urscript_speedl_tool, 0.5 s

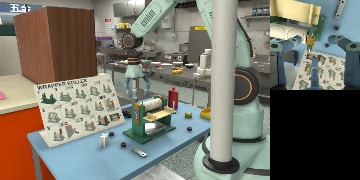R 10 279 897, 8 100 4, -93 9 -37, 68, tips 0 -42 147, 36 21 147, -36 21 146. Base. Camera 501, 0 27 96, 100 0 0

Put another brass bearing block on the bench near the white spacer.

speedl(in_tool([0.001, 0.007, 0.031, -0.01, -0.01, -0.08]), a=5)
rq_move(133)
set_thumb([0.000, 0.000, 0.000])
set_index([0.000, 0.000, 0.000])
set_middle([0.000, 0.000, 0.000])
set_base([0.000, 0.000, 0.000])
